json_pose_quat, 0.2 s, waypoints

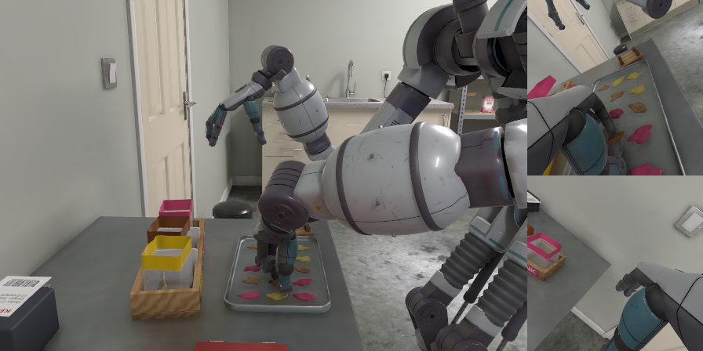R 667 -190 209, 0 0 -100, 100 0 0, 119, tips 21 -14 152, 30 130 154, 6 130 155. L 613 271 3, 0 -1 -100, -22 97 -1, 8, tips 24 -36 133, 27 -75 135, 8 -54 91. Base. Camera 713 1006 418, -10 -96 -26, -99 10 0
{"right": {"position": [0.667, -0.190, 0.209], "rotation": [0.000, -0.707, -0.707, 0.000], "gripper": 0.119, "thumb": [0.021, -0.014, 0.152], "index": [0.030, 0.130, 0.154], "middle": [0.006, 0.130, 0.155]}, "left": {"position": [0.613, 0.271, 0.003], "rotation": [0.002, 0.112, -0.994, 0.007], "gripper": 0.008, "thumb": [0.024, -0.036, 0.133], "index": [0.027, -0.075, 0.135], "middle": [0.008, -0.054, 0.091]}, "base": [0.000, 0.000, 0.000]}

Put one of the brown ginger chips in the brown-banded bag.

{"right": {"position": [0.667, -0.189, 0.209]}, "left": {"gripper": 0.000, "thumb": [0.024, -0.040, 0.132], "index": [0.027, -0.071, 0.134], "middle": [0.009, -0.054, 0.087]}}
